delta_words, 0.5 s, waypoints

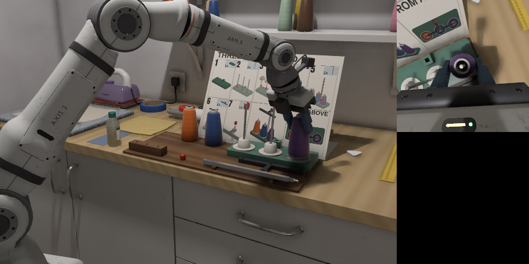R 260 303 976, 38 88 30, 63 0 -78, 44. Camera 421, 0 31 95, 100 1 0

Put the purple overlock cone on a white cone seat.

R left 1 down 5 open 13
